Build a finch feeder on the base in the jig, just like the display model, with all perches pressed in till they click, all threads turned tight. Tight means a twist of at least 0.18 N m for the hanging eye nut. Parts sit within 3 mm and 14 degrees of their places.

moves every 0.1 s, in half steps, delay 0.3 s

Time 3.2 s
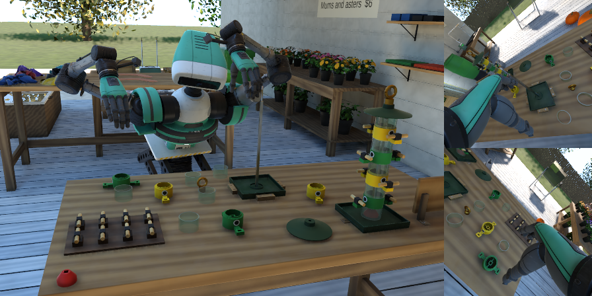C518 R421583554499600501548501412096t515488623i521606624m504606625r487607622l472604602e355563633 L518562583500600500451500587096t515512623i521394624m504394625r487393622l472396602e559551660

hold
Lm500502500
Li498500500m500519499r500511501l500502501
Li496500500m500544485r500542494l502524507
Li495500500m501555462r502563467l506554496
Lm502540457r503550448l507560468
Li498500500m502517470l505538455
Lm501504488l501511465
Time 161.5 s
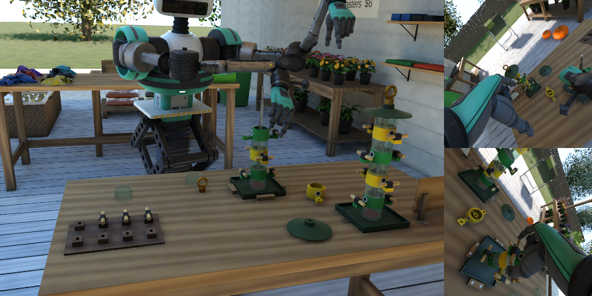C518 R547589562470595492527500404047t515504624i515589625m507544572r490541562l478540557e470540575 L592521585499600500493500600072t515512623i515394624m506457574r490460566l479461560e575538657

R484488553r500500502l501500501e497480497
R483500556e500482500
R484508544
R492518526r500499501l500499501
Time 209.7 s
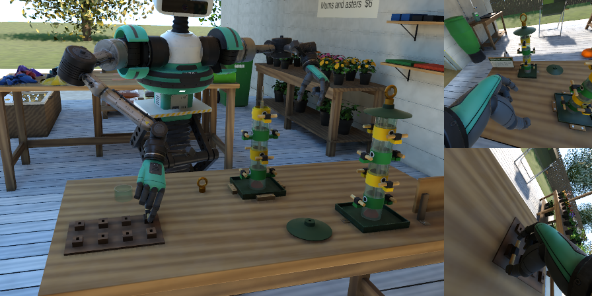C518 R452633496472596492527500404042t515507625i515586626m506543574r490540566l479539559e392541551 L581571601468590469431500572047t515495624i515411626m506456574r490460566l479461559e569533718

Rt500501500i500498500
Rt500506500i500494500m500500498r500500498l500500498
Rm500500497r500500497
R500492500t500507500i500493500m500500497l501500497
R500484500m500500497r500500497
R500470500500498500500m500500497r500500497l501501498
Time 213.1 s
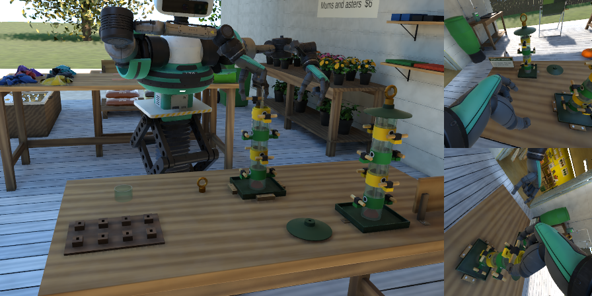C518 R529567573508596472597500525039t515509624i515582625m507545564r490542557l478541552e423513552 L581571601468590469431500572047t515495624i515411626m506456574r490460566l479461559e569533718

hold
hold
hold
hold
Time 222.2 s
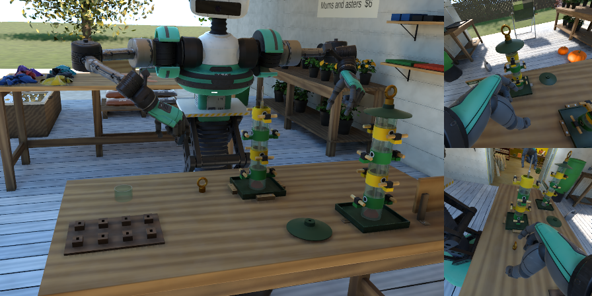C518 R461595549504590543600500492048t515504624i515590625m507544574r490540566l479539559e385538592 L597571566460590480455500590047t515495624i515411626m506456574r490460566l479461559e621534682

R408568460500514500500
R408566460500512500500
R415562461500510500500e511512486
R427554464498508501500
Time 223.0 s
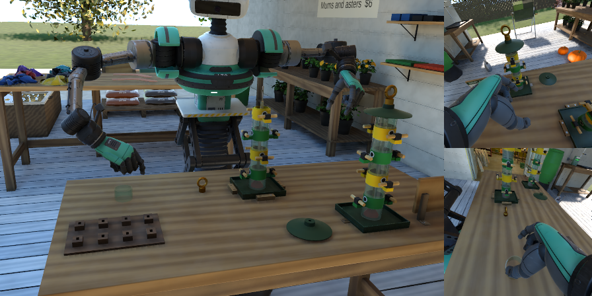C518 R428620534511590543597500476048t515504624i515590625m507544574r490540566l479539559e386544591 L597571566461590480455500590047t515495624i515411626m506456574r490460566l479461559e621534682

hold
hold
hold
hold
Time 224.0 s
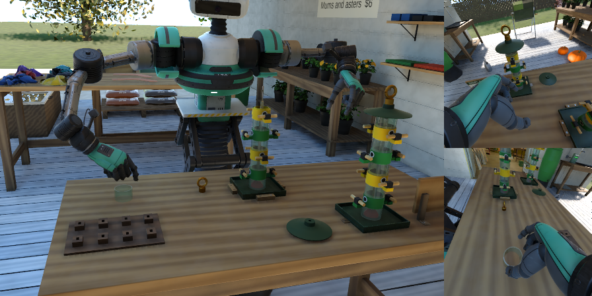C518 R426624533511590542597500475048t515504624i515590625m507544574r490540566l479539559e388546589 L597571566460590480455500590047t515495624i515411626m506456574r490460566l479461559e621534682

R500524500t500504500i500497500
R500512500t500506500i500495500
Ri500495500
Rt500505500i500495500
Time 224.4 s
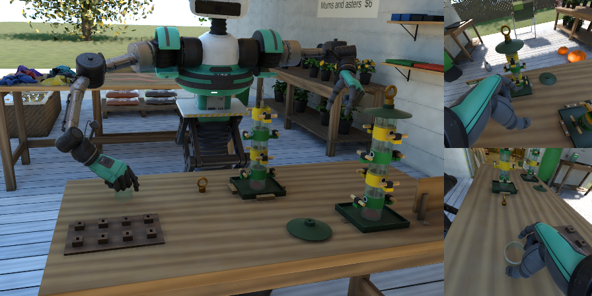C518 R426632533511590542597500475048t515504624i515590625m507544574r490540566l479539559e390550588 L597571566460590480456500590047t515495624i515411626m506456574r490460566l479461559e621534682

R500500500t500505500i500495500
Ri500495500
Rt500504500i500495500
Rt500504500i500495500
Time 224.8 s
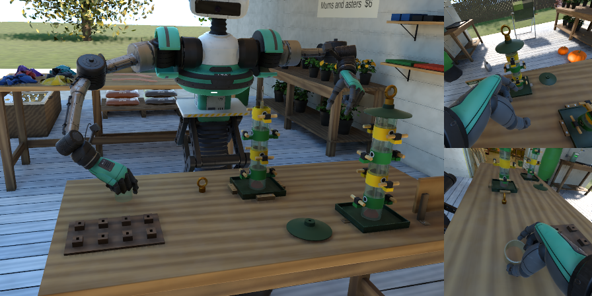C518 R426633533511590542597500475038t515510624i515583625m507544574r490540566l479539559e390550588 L597571566460590480455500590047t515495624i515411626m506456574r490460566l479461559e621534682

Rt500501500i500498500
Rt501507500i501493500m500500499r500501498l500500499
Rt501513499i501488499m500500497r500500497l500500497
Rt501514498i501486498r500500497
R500496500t501516498i501485498m500500497r500500497l501500497
R505482502m500500497r500500497
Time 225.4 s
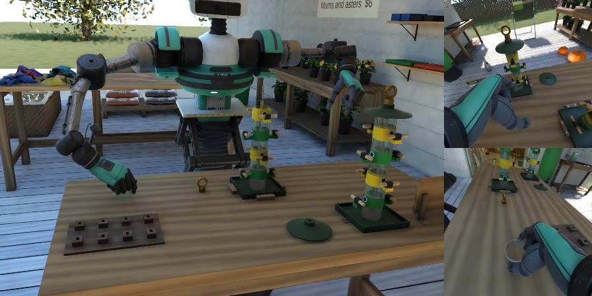C518 R426633533511590542597500475033t515514624i516579626m507544573r490540564l479539558e390550587 L597571566460590480455500590047t515495624i515411626m506456574r490460566l479461559e621534682

R513466505m500500497r500500497l501501498
R533448511m500500497r500500497l500500498
R556434519e478466519
R577420525m500500497r500501497l500500498
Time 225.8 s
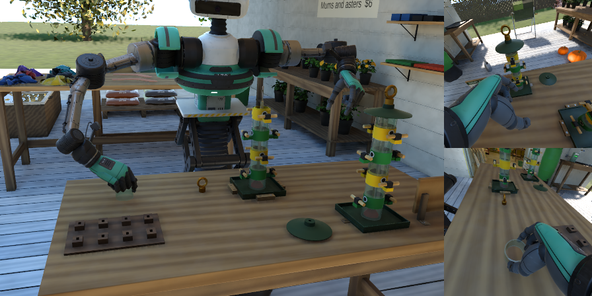C518 R427630534511590542597500475032t515514624i515578626m507544569r490540561l479540555e389548589 L597571566460590480456500590047t515495624i515411626m506456574r490460566l479461559e621534682

R587412525
R592410525m500500497l500501498
R592410525
R589408524t500515498m500501498r500501499l500501499
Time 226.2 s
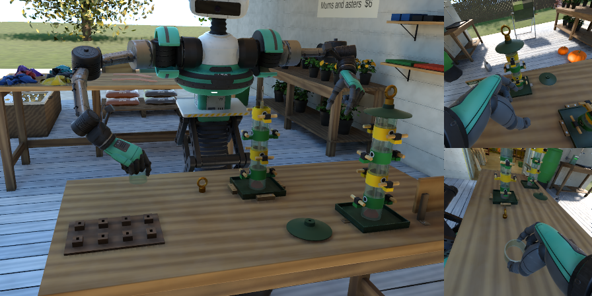C518 R442614538511590542597500475032t515514624i515578626m507544565r490541557l479540553e384542593 L597571566460590480456500590047t515495624i515411626m506456574r490460566l479461559e621534682

R589406522
R589406522e513476481
R590408521t501515498r499502499e518472477
R592408520
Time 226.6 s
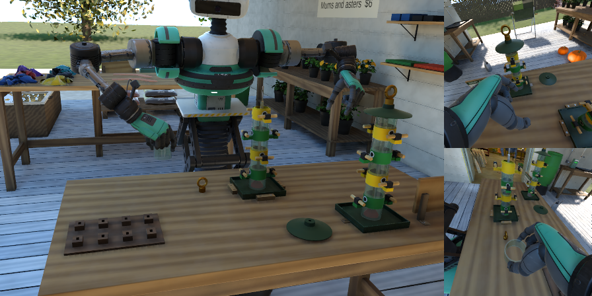C518 R460596543511590542597500475032t515514624i515578626m507545563r490542556l478541551e384538593 L597571566460590480456500590047t515495624i515411626m506456574r490460566l479461559e621534682

R592408520
R590410521
R592410520
R595412521e548458461
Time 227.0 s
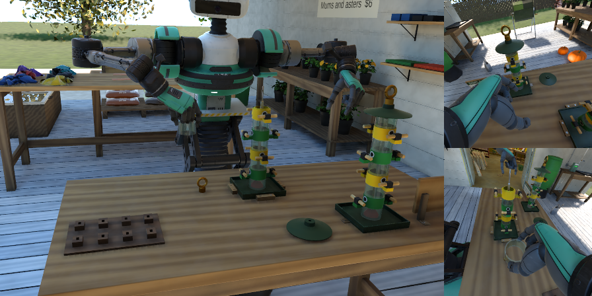C518 R479577547511590542597500475032t514514624i515578626m507545563r490543556l478541551e389533587 L597571566461590480456500590047t515495624i515411626m506456574r490460566l479461559e621534682

R595414521
R597416521
R600418524
R605424524
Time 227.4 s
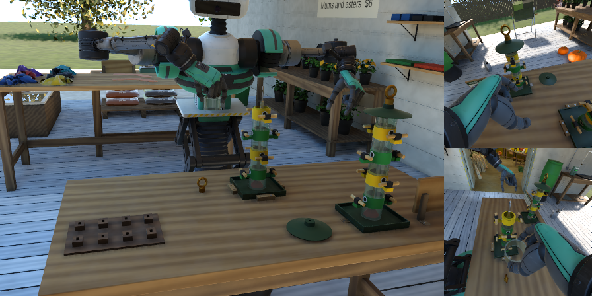C518 R499559551511590542597500475032t514514624i515578626m507545563r490543556l478541551e399525579 L597571566461590480455500590047t515495624i515411626m506456574r490460566l479461559e621534682

R605434526e584454472
R598452524e578462479
R584474522e568470485
R554504513
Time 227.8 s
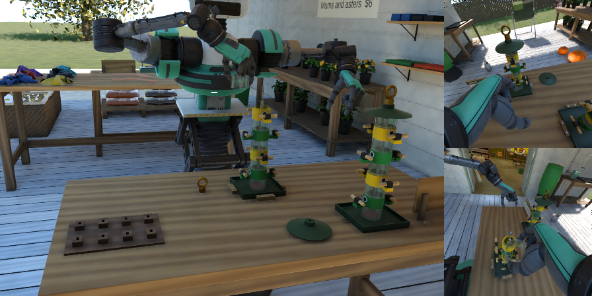C518 R520543555511590542597500475032t514514624i515578626m507545563r490543556l478541551e415517572 L597571566461590480455500590047t515495624i515411626m506456574r490460566l479461559e621534682

R527530508
R507562501
R500580500
R499576498
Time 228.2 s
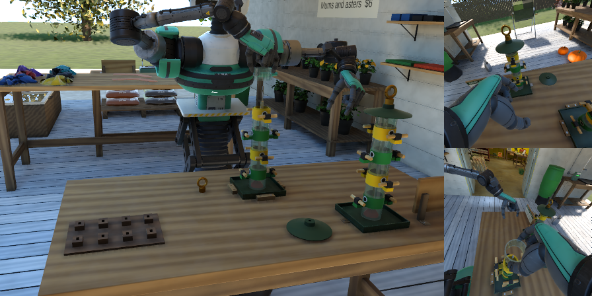C518 R533543559511590542597500475032t514514624i515578626m507545563r490543556l478541551e425514569 L598571566460590480455500590047t515495624i515411626m506456574r490460566l479461559e621533682

R500556500500500500500e498516496
R500528500
hold
Rt502515498
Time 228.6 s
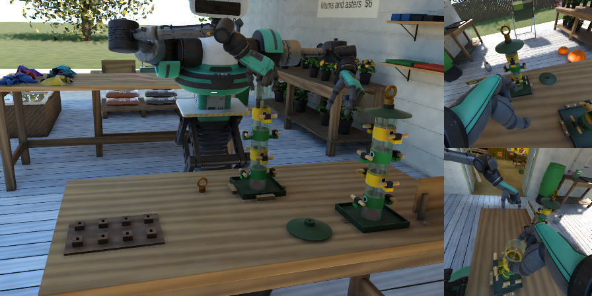C518 R533557558511590542597500475032t514514624i515578626m507545563r490543556l478541551e424520568 L597571566460590480456500590047t515495624i515411626m506456574r490460566l479461559e621533682

hold
hold
hold
hold
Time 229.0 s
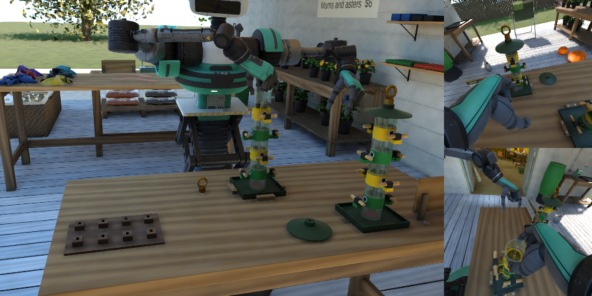C518 R533558559511590542597500475032t515514624i515578626m507545563r490543556l478541551e424519568 L597571566460590480456500590047t515495624i515411626m506456574r490460566l479461559e621533682

R499512503
R499526503
R498528501
R499520498
R500510500498500501500
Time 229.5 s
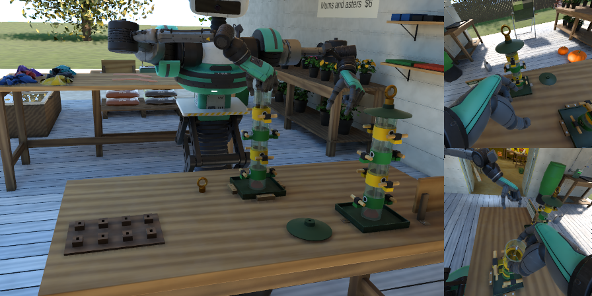C518 R533561559511590542597500475032t515514624i515578626m507545563r490543556l478541551e423521568 L597571566460590480456500590047t515495624i515411626m506456574r490460566l479461559e621533682

hold
hold
R500500500
Rt501511499i501488499 L498502496t500498500i500501500
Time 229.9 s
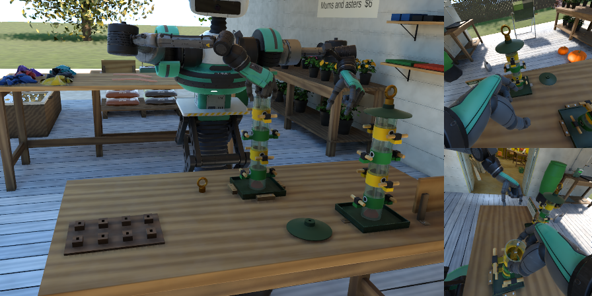C518 R533563559511590541597500475032t515514624i515578626m507545563r490543556l478541551e423522568 L597571566460590480455500590047t515495624i515411626m506456574r490460566l479461559e621533682

Rt500504500i500496500 L491510484500498500500t500492500i500507500
Rt500499500i500501500 L480522470500494500500t500488500i500511500
Rt500499500i500501500 L468540448500490500500i500510500
Rt500498500i500502500 L458554431500486500500t500497500i500503500
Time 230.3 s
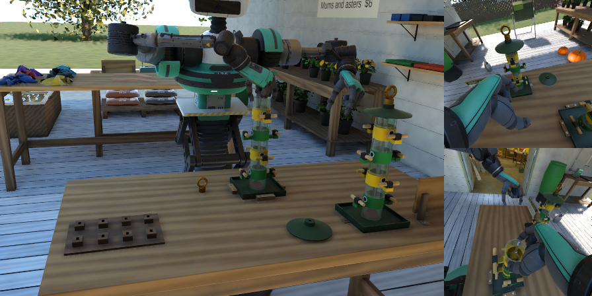C518 R533563559511590541597500475033t515514624i515579626m507545563r490543556l478541551e423522568 L597572565461590480455500589043t515493624i515414626m506456574r490460566l479461559e621533681

Rt500498500i500502500 L450564417500484500500t500502500i500502500
R499498498t500495500i500505500m500500502r500499501l500499501 L444568413500484500500t500502500i500502500
R497482493t500494500i500507500m500499506r500499502l500499504 L442570410499484498500t500496499i500507499r500500499
R494464485m500498507r500498506l500499503 L444570409499482498500t500498500i500501500r500501500
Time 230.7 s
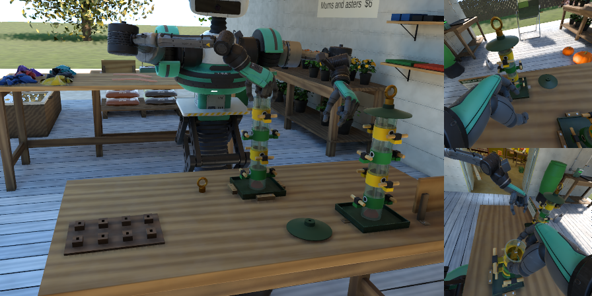C518 R533563559511590541597500475037t515512625i515581626m507545563r490543556l478541551e423522568 L589582552462590477448500585031t515485625i515422626m506456574r490460566l479461559e623542665

R489458481m500499507r500499504l501499506 L446570408500482500500t500498500i500499500r500500501
R479462483m500500505r500499507l501499504 L448570407500484500500r500500501
R454466479m500500504l501499504e472490510 L452568405499486498500e444546402
R427470473r500499503e453494517 L457568403499488498500e436538406
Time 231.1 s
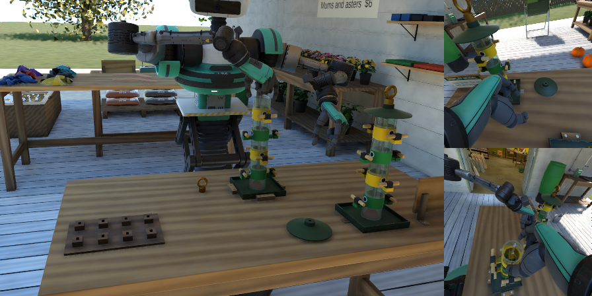C518 R532558556511590541597500475045t515506625i515588626m507543570r490541561l478540555e423520568 L578596533465590474438499579028t515484624i515425626m506456574r490460566l479461559e617554643

R405474468r500500502e438504523 L462566399497490499500e425534411
R392476463r500500501e433510527 L467564396497490499500e414528415
R386484459e437514530 L476562401499492498500e410520420
R384490455e443514530 L486556410499494498500e407512428
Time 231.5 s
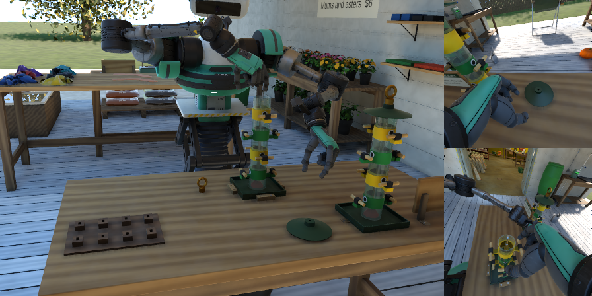C518 R519552551511590541597500475045t515506625i515588626m507543574r490540565l479539559e414520571 L569611513467590471432499574028t515483624i515424626m506456574r490460566l479461559e603563624

R385494452e451514528 L496540427e421504445
R387496452e459512525 L502528451498496501500e439498461
R394504457e468514521 L505514476
R404506461e473508518
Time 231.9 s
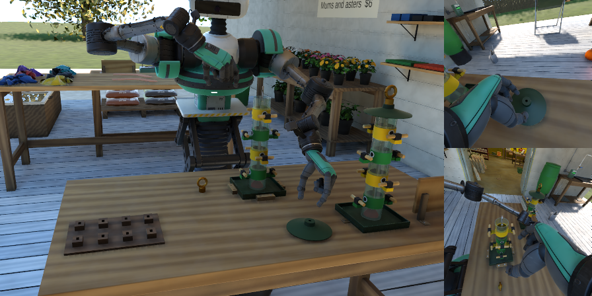C518 R495549542512590541597499474045t515506625i515588626m507543574r490540566l479539559e402522578 L565622495469590470430500571028t515483624i515424626m506456574r490460566l479461559e585565609

R426508471e483506512
R452506480e492506506
R476504491 L502500499
R492500497501500502500
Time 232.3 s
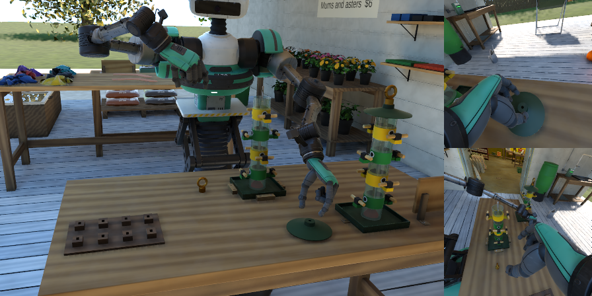C518 R475550534511590541597499475045t515506625i515588626m507543574r490540566l479539559e396525582 L565624492469590469429500570028t515483624i515424626m506456574r490460566l479461559e581565606

hold
hold
hold
hold
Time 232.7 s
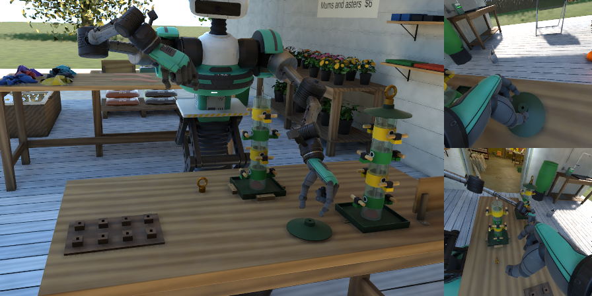C518 R472551532511590542597500475045t515506625i515588626m507543574r490540566l479539559e395525582 L566624491469590469429500570028t515483624i515424626m506456574r490460566l479461559e581565606

hold
R501500502 L498522501
L496544502501500497500
L496550502
L498536501t500497500i500503500
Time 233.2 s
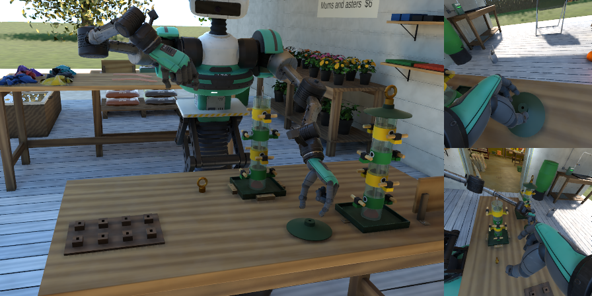C518 R472551533511590542597500475045t515506625i515588626m507543574r490540566l479539559e395525582 L566625491469590469429500570028t515483624i515424626m506456574r490460566l479461559e580566606

L501520502t500495500i500505500
Li500505500
Lt500496500i500505500
Lt500496500i500506500
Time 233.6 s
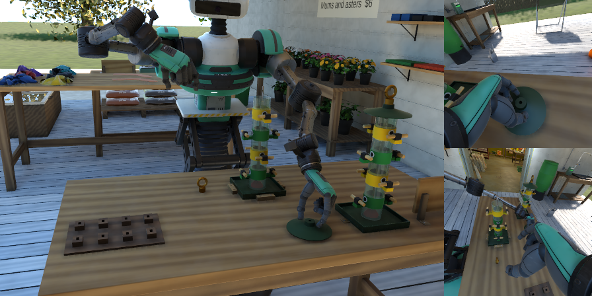C518 R472551532511590542597500475045t515506625i515588626m507543574r490540566l479539559e395525582 L565633492470590470429500570026t515482624i515425626m506456574r490460566l479461559e577568606

Lt500496500i500506500
Lt500496500i500506500
Lt499496500i500507500
Lt499495500i500507500
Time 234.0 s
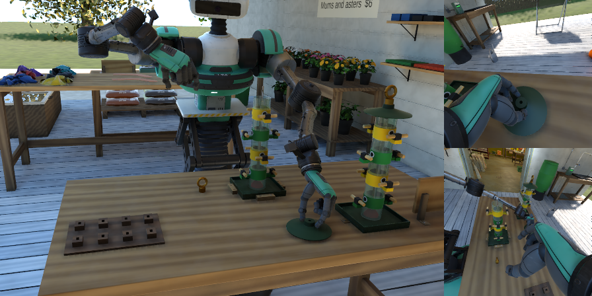C518 R472551533511590542597500475045t515506625i515588626m507543574r490540566l479539559e395525582 L565633492470590469429500570017t516477624i515432626m506457574r490460566l479461559e577568606

L500502500t499500499i500508499
Lt500500499i501509499
Li501509499
Lt500497500i500504499
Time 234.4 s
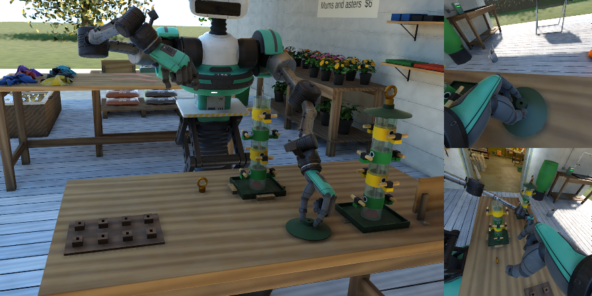C518 R472551533511590542597500475045t515506625i515588626m507543574r490540566l479539559e395525582 L565633492470590469429500570015t515476625i515437627m506457574r490460566l479461559e577568606

Lt501490498i501508497m500500499r500500499l500500499
Lt501484497i502512495m500500497r500500497l500500497
Lt502482496i503515494
L500498500m500500497r500500497
L499478503500502500500i502515495m500500497r500500497l501499498
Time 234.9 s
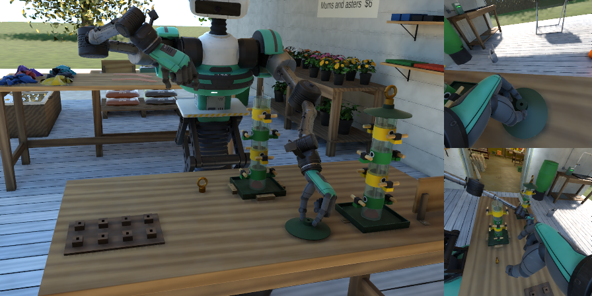C518 R472551533511590542597500475045t515506625i515588626m507543574r490540566l479539559e395525582 L565633492470590469429501570014t515477624i516440626m506456573r490460565l479461558e577568606

L497450503500508500500t501486497i501513496m500500497r500500497l501499498
L489414516500518500500t501490498i501508497m500500497r500500497l501499498e556472519
L478390529500528500500m500500497r500500497l500500498e571464528
L468380547500538500500t501489498i502510497m500500497l500500498e577462536
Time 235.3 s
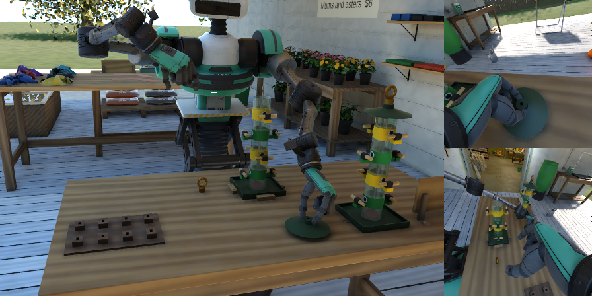C518 R472551532511590542597500475045t515506625i515588626m507543574r490540566l479539559e395525582 L565629492470590470430500572013t515476624i515440626m506456569r490460561l479460555e580567607

L462382556501544502500t501488498i502512497m500500497r500499498l500500498e571462536
L460384563501546502500t501486497i502513496m500500497r500499498l500499498e562460536
L459386566501548502500t501485497i502515495m500499498e552460534
L459384566500548500500t501484496i502516494r500499499e543460527
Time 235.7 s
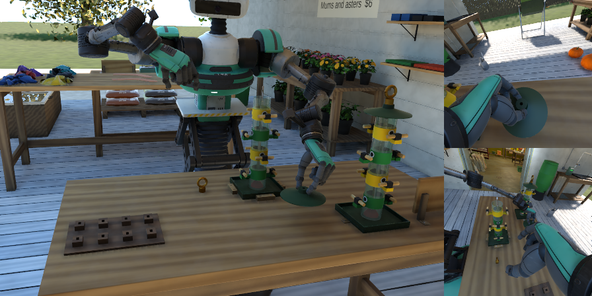C518 R472551533511590542597500475045t515506625i515588626m507543574r490540566l479539559e395525582 L559606500464590478449501586013t515476624i516440626m506456565r490460558l479460553e594560613

L459384566500548500500m500499499e533462520
L458384564501546502500t502484496r499499499e524462514
L458382564501544502500r499499499
L456382563500542500500
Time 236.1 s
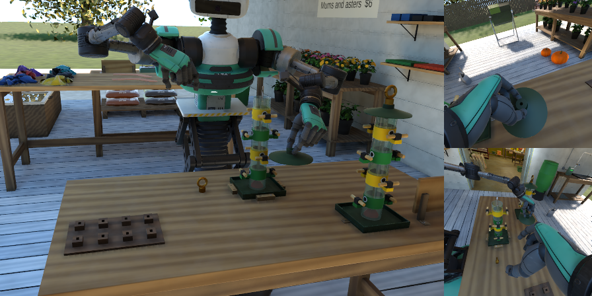C518 R472551533511590542597501475045t515506625i515588626m507543574r490540566l479539559e395525582 L551583514458590490479501598014t515476625i515440626m507455563r490459557l478459551e604552619

L453384562502538499500
L452390559503534501500
L452400554501530502500
L460424544500522500500e496468491
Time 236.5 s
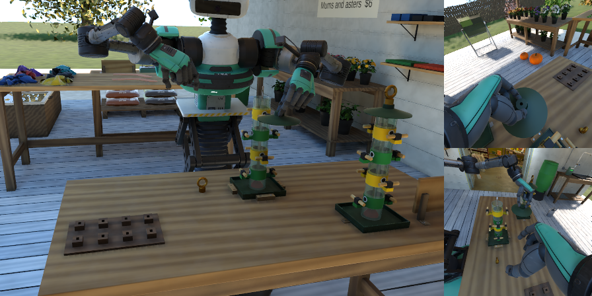C518 R472551533511590542597500475045t515506625i515588626m507543574r490540566l479539559e395525582 L542559527457590502507501600014t515476625i516440626m507455563r490458556l478459551e606545620

L473448532500514500500
L486474517503508501500
hold
hold
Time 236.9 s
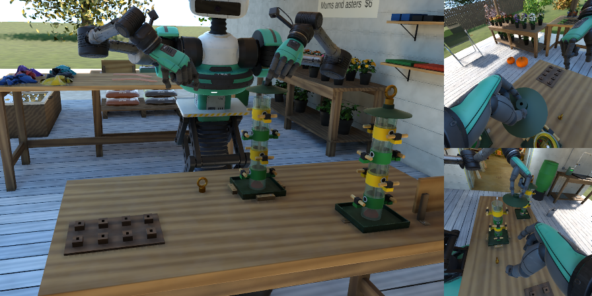C518 R472551533511590542597501475045t515506625i515588626m507543574r490540566l479539559e395525582 L534543537458590509523501597014t515476625i516440626m507455563r490458556l478459551e605538618

hold
hold
hold
hold
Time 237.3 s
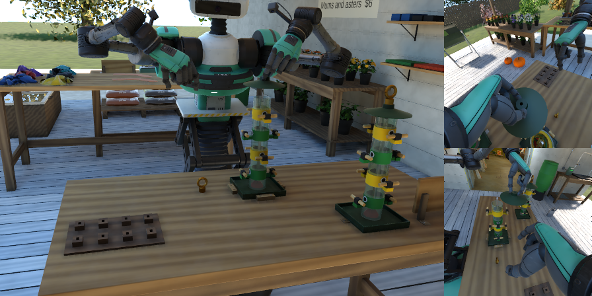C518 R472551533511590542597500475045t515506625i515588626m507543574r490540566l479539559e395525582 L533542538458590511525500597014t515476625i516440626m507455563r490458556l478459551e604538617

L502500523
L501500548498500501500
L504500564
L505500570
L504504568
L502508558
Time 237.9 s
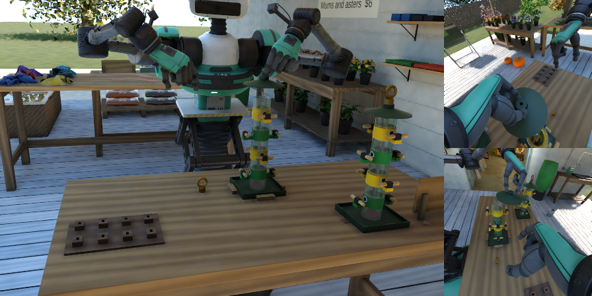C518 R472551532511590542597500475045t515506625i515588626m507543574r490540566l479539559e395525582 L533542545458590510524501597014t515476625i516440626m507455563r490458556l478459551e608539622

L501514537
L500518515
L501520502
L500522500
